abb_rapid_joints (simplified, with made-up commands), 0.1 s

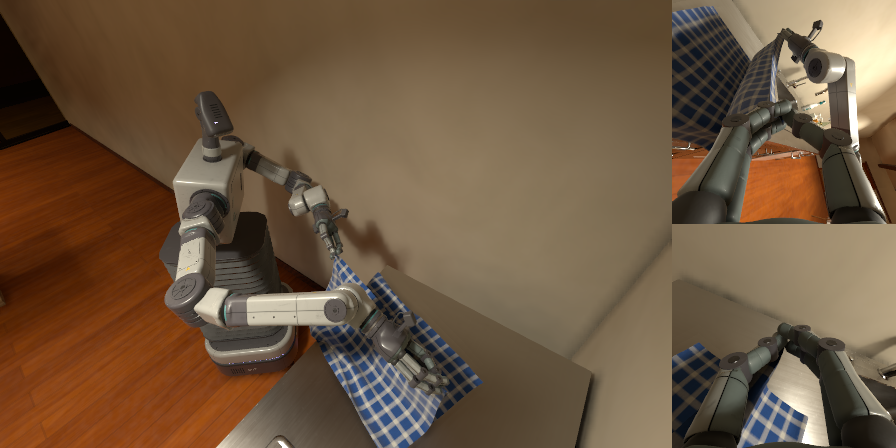R joints 110 85 -85 71 -137 43 -71, 670 -828 1104, 68 -66 -33, -52 -75 42, 0, tips 0 -5 146, 12 1 146, -12 9 148. L joints 75 -16 -70 85 42 -33 169, 494 -440 1109, 16 -97 -16, -43 -22 87, 0, tips 0 7 146, 12 0 145, -12 -4 147. Torso joints 184. Camera 480 -1094 1747, 3 77 -63, 99 -8 -6
T_ROB_R: MoveAbsJ [110.0,84.5,-85.3,70.7,-137.3,43.0,-70.5], v10, fine, tool0;
T_ROB_R: g_MoveTo 0.0;
T_ROB_R: Set_thumb [0.0,-4.6,146.1];
T_ROB_R: Set_index [11.5,1.2,146.5];
T_ROB_R: Set_middle [-11.5,8.6,148.1];
T_ROB_L: MoveAbsJ [74.6,-16.1,-70.3,85.2,41.6,-33.0,168.8], v10, fine, tool0;
T_ROB_L: g_MoveTo 0.0;
T_ROB_L: Set_thumb [0.0,6.8,145.6];
T_ROB_L: Set_index [11.5,-0.3,145.4];
T_ROB_L: Set_middle [-11.5,-4.2,147.0];
Set_torso [184.3];

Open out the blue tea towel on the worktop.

T_ROB_R: MoveAbsJ [108.4,80.6,-86.2,66.8,-135.6,42.5,-71.3], v300, fine, tool0;
T_ROB_R: Set_thumb [0.0,8.2,139.9];
T_ROB_R: Set_index [11.5,-7.1,142.6];
T_ROB_R: Set_middle [-11.5,-5.0,142.3];
T_ROB_L: MoveAbsJ [71.7,-15.9,-68.6,84.1,40.2,-35.8,165.9], v200, fine, tool0;
T_ROB_L: Set_thumb [0.0,-4.4,140.7];
T_ROB_L: Set_index [11.5,5.3,142.9];
T_ROB_L: Set_middle [-11.5,6.3,142.9];
Set_torso [183.1];
